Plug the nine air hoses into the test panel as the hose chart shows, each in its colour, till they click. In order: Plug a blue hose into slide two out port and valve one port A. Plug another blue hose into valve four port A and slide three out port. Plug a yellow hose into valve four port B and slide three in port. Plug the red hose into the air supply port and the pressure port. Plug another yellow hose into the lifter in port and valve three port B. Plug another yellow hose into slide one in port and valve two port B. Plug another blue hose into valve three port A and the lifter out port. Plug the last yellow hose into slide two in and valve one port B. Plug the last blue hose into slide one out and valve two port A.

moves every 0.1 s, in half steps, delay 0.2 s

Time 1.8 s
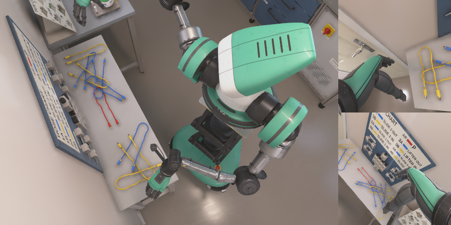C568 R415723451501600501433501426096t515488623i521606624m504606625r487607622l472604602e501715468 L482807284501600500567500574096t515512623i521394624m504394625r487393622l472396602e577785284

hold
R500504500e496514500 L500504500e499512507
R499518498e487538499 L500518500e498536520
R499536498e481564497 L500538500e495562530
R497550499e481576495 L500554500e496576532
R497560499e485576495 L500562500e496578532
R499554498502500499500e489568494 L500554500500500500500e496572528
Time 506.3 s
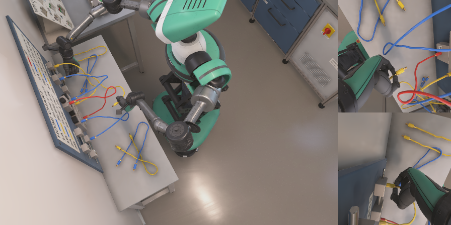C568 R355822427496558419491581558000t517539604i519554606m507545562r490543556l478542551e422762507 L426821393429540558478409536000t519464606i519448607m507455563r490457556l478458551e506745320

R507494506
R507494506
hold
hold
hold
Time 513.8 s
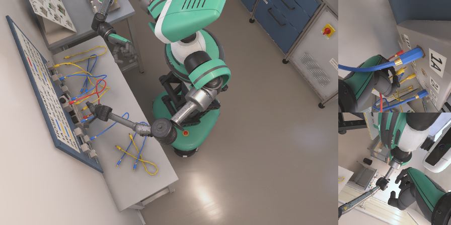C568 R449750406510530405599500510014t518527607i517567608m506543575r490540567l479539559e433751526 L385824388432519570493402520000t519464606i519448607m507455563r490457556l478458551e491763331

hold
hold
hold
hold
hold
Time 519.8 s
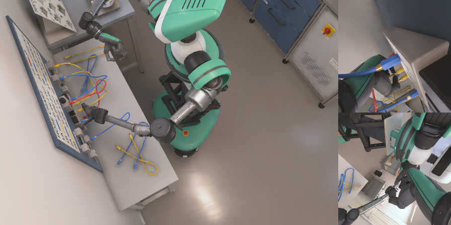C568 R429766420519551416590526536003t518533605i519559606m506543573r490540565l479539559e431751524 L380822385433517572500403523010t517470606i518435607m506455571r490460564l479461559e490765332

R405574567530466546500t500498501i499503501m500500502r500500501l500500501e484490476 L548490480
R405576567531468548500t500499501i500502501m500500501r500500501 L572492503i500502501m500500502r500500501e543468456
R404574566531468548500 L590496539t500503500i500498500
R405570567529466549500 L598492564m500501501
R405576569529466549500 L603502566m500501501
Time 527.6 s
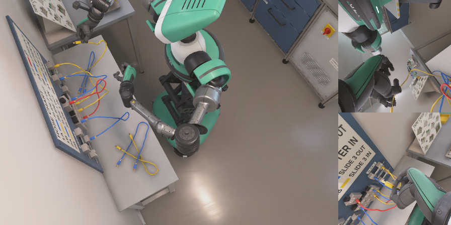C568 R396747436483562424429546553000t518538606i519554607m506545562r490543556l478542551e439745533 L435777417427529562435499424014t517474606i518432607m506457574r490460566l479461559e514741316

R523386482485486491500t501514492i503487492m500501500e486456471
R523384482485486491500t501516490i503485490 L500498500500500500500
R525384481485486491500t502518488i504483488l501500501
R525384481485486489500t502520486i504481486
R525386481487488488500t503522485i505480485
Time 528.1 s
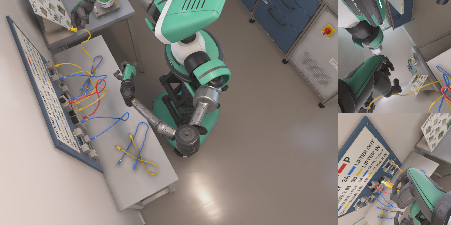C568 R402718431497553415428558538000t518538606i519554608m506546562r490543555l478542550e435735525 L435777417427529562436500424014t517474606i518432607m506457574r490460566l479461559e514742316

R523386482487488488500
R523386482487488490500e496442448
R523388482487488490500e502440447
R520404485490490491500
R514428488492492492500
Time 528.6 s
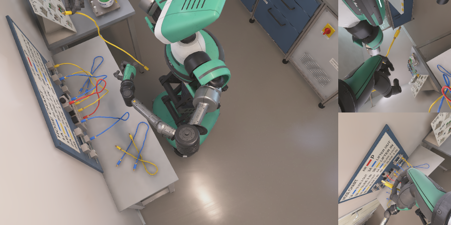C568 R408692426510544411430567525000t518538606i519554608m506546562r490543555l478542551e433721512 L435777417427529562436500424014t517474606i518432607m506457574r490460566l479461559e514742316

R508460492
Rt502520486i504481486
R501498502t501516490i503484490m500500499l500500499
Rt501512493i503488493r500501499
Rt501511494i502490494
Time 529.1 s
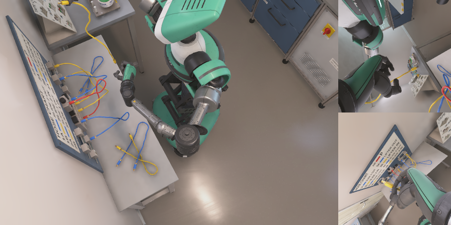C568 R410682425515541410432570521000t518538606i519554608m507546562r490543555l478542551e434716506 L435777417427529562436500424014t517474606i518432607m506457574r490460566l479461559e514742316

R500500500499500498500i502489494
Rm500500501r500500501l500500501
hold
hold
hold
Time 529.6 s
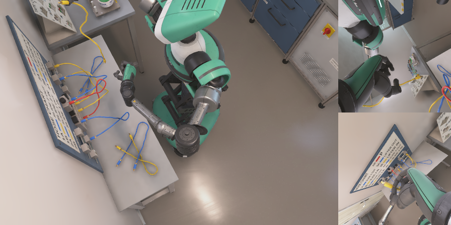C568 R410682425515540410432571520000t519538607i520554608m507546562r490544556l478542551e434716506 L435777417427529562436500424014t517474606i518432607m506457574r490460566l479461559e514742316

hold
hold
hold
hold
hold
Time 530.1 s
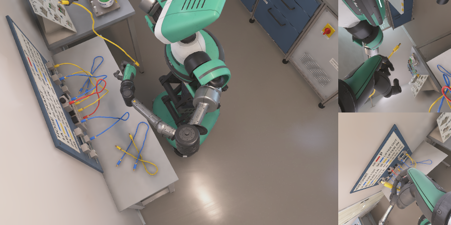C568 R410682425515540410432571520000t519538607i520554608m507546562r490544556l478542551e434716506 L435777417427529562436500424014t517474606i518432607m506457574r490460566l479461559e514742316

hold
hold
hold
hold
hold
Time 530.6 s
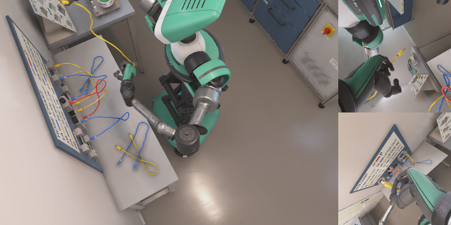C568 R410682425515540410432571520000t519538607i520554608m507546562r490544556l478542551e434716506 L435777417427529562436500424014t517474606i518432607m506457574r490460566l479461559e514742316

hold
hold
hold
hold
hold
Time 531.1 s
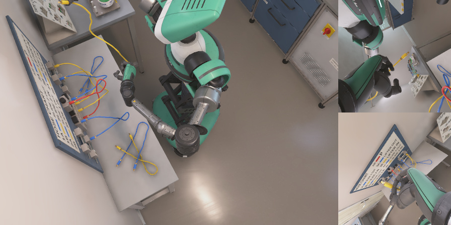C568 R410682425515540410432571520000t519538607i520554608m507546562r490544556l478542551e434716506 L435777417427529562436500424014t517474606i518432607m506457574r490460566l479461559e514742316

hold
hold
hold
hold
hold
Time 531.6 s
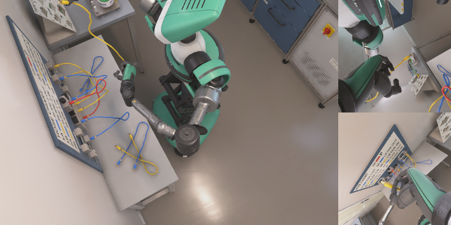C568 R410682425515540410432571520000t519538607i520554608m507546562r490544556l478542551e434716506 L435777417427529562436500424014t517474606i518432607m506457574r490460566l479461559e514742316

hold
hold
hold
hold
hold
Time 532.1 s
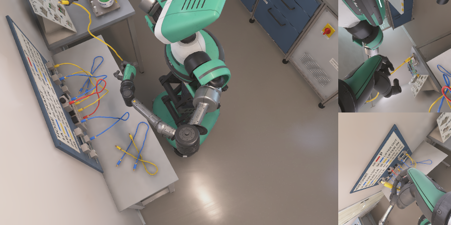C568 R410682425515540410432571520000t519538607i520554608m507546562r490544556l478542551e434716506 L435777417427529562436500424014t517474606i518432607m506457574r490460566l479461559e514742316

hold
hold
hold
hold
hold
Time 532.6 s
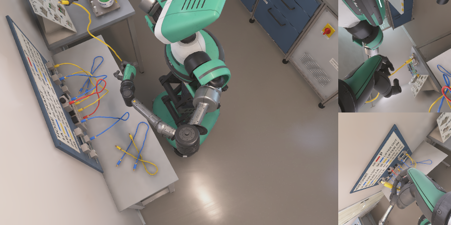C568 R410682425515540410432571520000t519538607i520554608m507546562r490544556l478542551e434716506 L435777417427529562436500424014t517474606i518432607m506457574r490460566l479461559e514742316

hold
hold
hold
hold
hold
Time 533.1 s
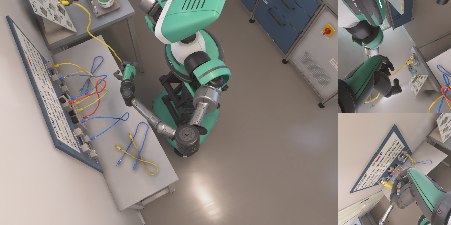C568 R410682425515540410432571520000t519538607i520554608m507546562r490544556l478542551e434716506 L435777417427529562436500424014t517474606i518432607m506457574r490460566l479461559e514742316

hold
hold
hold
hold
hold
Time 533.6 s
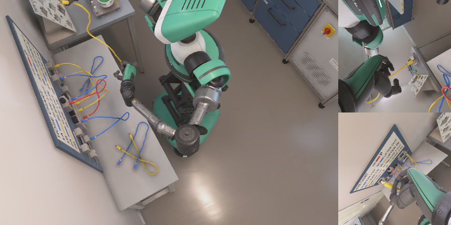C568 R410682425515540410432571520000t519538607i520554609m507546562r490544556l478542551e434716506 L435777417427529562436500424014t517474606i518432607m506457574r490460566l479461559e514742316

hold
hold
hold
hold
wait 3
L501518517505510496500
